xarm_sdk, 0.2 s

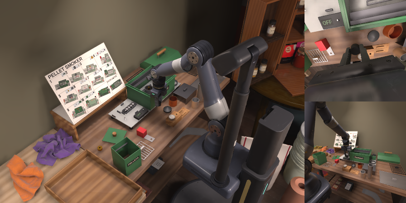R 489 -1 135, 1 0 -100, 24 -97 0, 29. Base. Camera -396 919 1278, 53 -52 -66, -71 -71 -1
arm.set_servo_cartesian([488.7, -1.2, 134.9, 179.9, -0.4, 13.9])
arm.set_gripper_position(221)
base.move(0.0, 0.0, 0.0)

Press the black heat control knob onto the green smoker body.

arm.set_servo_cartesian([504.5, 10.8, 180.1, 179.8, -0.1, 32.2])
arm.set_gripper_position(0)
base.move(-0.1, 0.0, 0.0)
